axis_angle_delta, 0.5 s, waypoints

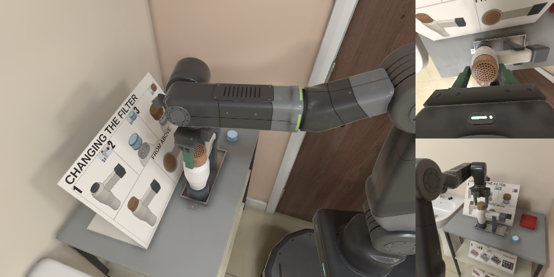R 571 -97 1034, 0 0 -100, -27 -96 0, 66. Base. Camera 488 311 1558, 8 -66 -75, -99 -10 -2

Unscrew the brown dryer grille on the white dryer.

position: 0.0 0.0 -0.1; rotation: 0.00 0.00 -1.00 47.6
